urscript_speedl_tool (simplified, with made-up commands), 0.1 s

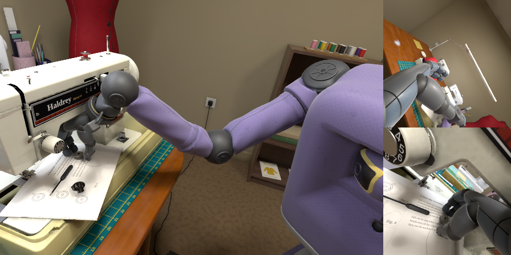R -218 338 437, -1 100 0, -95 -1 30, 31, tips 17 17 106, 26 63 106, 7 63 106. L 163 -40 55, -51 -17 85, 86 -22 47, 83, tips 17 11 104, 26 -92 107, 7 -92 107. Camera 447, 7 47 88, 99 -14 0

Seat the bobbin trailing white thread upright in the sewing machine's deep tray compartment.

right: speedl(in_tool([-0.001, 0.002, -0.013, 0.00, 0.00, 0.00]), a=5)
right: rq_move(170)
right: set_thumb([0.000, 0.034, 0.004])
right: set_index([0.000, -0.054, -0.001])
right: set_middle([0.000, -0.054, -0.001])
left: speedl(in_tool([-0.001, -0.004, 0.001, 0.00, 0.00, 0.00]), a=5)
left: rq_move(0)
left: set_thumb([0.000, 0.000, 0.000])
left: set_index([0.000, 0.000, 0.000])
left: set_middle([0.000, 0.000, 0.000])
